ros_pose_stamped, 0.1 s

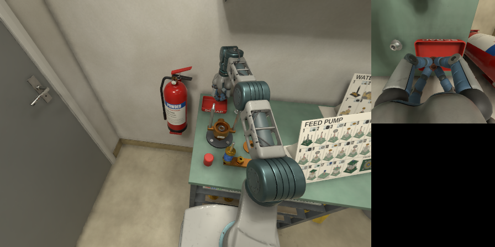R 760 76 910, 4 0 -100, 72 70 3, 14, tips 0 -15 157, 16 0 157, 0 17 157, -17 0 157. Base. Camera 16 173 1559, 62 8 -78, 13 -99 0
pose: {position: {x: 0.7604, y: 0.0760, z: 0.9099}, orientation: {x: 0.390, y: 0.920, z: 0.008, w: 0.020}}
gripper: {position: 0.0136}
thumb: {thumb_x: 0.0000, thumb_y: -0.0153, thumb_z: 0.1566}
index: {index_x: 0.0162, index_y: 0.0000, index_z: 0.1572}
middle: {middle_x: 0.0000, middle_y: 0.0174, middle_z: 0.1566}
ring: {ring_x: -0.0165, ring_y: 0.0000, ring_z: 0.1571}
base: {forward: 0.0000, left: 0.0000, turn_left: 0.000}

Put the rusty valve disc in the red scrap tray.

pose: {position: {x: 0.7603, y: 0.0760, z: 0.9051}, orientation: {x: 0.390, y: 0.920, z: 0.009, w: 0.021}}
gripper: {position: 0.0000}
thumb: {thumb_x: 0.0000, thumb_y: -0.0047, thumb_z: 0.1509}
index: {index_x: -0.0003, index_y: 0.0000, index_z: 0.1486}
middle: {middle_x: 0.0000, middle_y: 0.0004, middle_z: 0.1478}
ring: {ring_x: -0.0001, ring_y: 0.0000, ring_z: 0.1486}
